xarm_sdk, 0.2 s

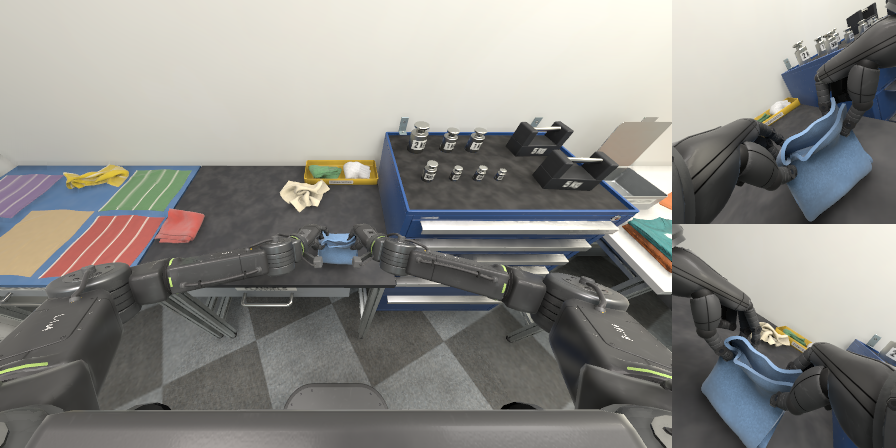R 513 -47 897, 21 33 -92, 94 19 28, 1, tips 12 29 105, 19 42 105, 3 44 106, -8 36 47, -18 35 42. L 514 40 894, 21 -32 -92, -94 19 -28, 13, tips 14 -34 104, 19 -74 106, 6 -46 107, -9 -36 47, -18 -35 43. Base. Head 0 50. Camera 130 0 1448, 64 0 -77, 0 -100 0
right.set_servo_cartesian([513.1, -46.8, 896.7, 163.0, -15.4, 106.0])
right.set_gripper_position(15)
right.move_thumb(11.6, 28.8, 105.4)
right.move_index(19.3, 42.1, 105.4)
right.move_middle(2.7, 43.6, 106.0)
right.move_ring(-8.5, 36.1, 47.2)
right.move_little(-18.3, 35.1, 42.4)
left.set_servo_cartesian([513.8, 40.2, 894.4, -163.3, -15.3, -105.7])
left.set_gripper_position(141)
left.move_thumb(14.3, -33.7, 103.6)
left.move_index(19.2, -73.7, 106.0)
left.move_middle(5.9, -45.6, 106.9)
left.move_ring(-8.6, -36.3, 47.1)
left.move_little(-18.3, -34.9, 43.0)
base.move(0.0, 0.0, 0.0)
head.move(-0.1, 50.1)

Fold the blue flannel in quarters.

right.set_servo_cartesian([526.9, -46.9, 890.7, 168.6, -16.9, 104.4])
right.set_gripper_position(0)
right.move_thumb(13.9, 49.1, 97.8)
right.move_index(17.2, 33.5, 101.8)
right.move_middle(4.0, 34.0, 101.1)
right.move_ring(-8.9, 35.6, 46.8)
right.move_little(-17.8, 34.3, 42.9)
left.set_servo_cartesian([530.6, 40.1, 890.5, -168.9, -16.7, -104.2])
left.set_gripper_position(0)
left.move_thumb(14.6, -46.7, 98.4)
left.move_index(19.2, -73.6, 106.0)
left.move_middle(4.4, -33.7, 101.0)
left.move_ring(-9.1, -35.8, 46.6)
left.move_little(-17.8, -34.1, 43.1)
head.move(0.0, 50.1)
